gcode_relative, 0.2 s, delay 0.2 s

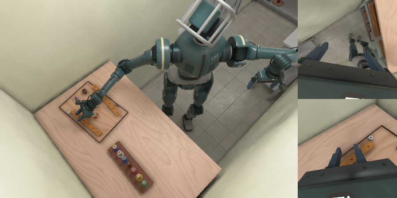R 280 -766 107, 27 -70 -65, -93 -36 0, 38. L 289 279 455, 0 0 -100, 0 -100 0, 110. Base. Camera 828 -302 1421, -45 0 -89, 3 100 -1

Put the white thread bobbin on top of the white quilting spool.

T1 G91 G1 X-25.0 Y-34.7 Z-4.3 A-0.4 B-0.1 C-0.9 S38.1
